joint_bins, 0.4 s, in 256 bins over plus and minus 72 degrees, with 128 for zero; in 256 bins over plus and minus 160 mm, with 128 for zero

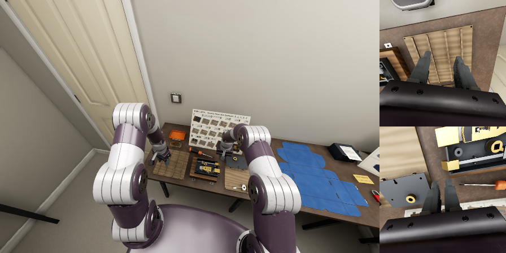R joints -12 49 22 74 -1 34 11, 518 -94 989, 1 0 -100, -2 100 0, 13. L joints 13 17 37 105 1 21 -33, 379 261 1046, 0 -1 -100, 33 94 -1, 46. Torso joints 869. Base. Camera 23 19 1748, 69 15 -70, 22 -98 0

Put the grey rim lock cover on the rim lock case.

145 141 121 113 129 137 108 97 128 128 128 128 128 128 128 124 128 128 128 128
